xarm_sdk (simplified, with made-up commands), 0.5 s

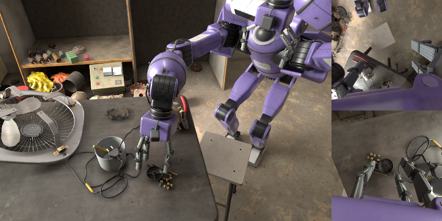R 909 -23 783, 32 9 -94, 30 -95 1, 68. L 479 92 1006, 0 0 -100, 0 100 0, 128. Camera 1259 302 1433, -58 -46 -67, -62 78 0
right.set_servo_cartesian([908.5, -22.9, 782.7, 179.7, -19.3, 17.5])
right.set_gripper_position(449)
left.set_servo_cartesian([479.4, 92.5, 1005.7, -180.0, 0.0, -180.0])
left.set_gripper_position(850)

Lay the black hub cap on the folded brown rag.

right.set_servo_cartesian([917.9, -19.4, 756.4, 179.7, -19.0, 17.5])
left.set_servo_cartesian([479.5, 92.6, 1005.7, -180.0, 0.0, -180.0])
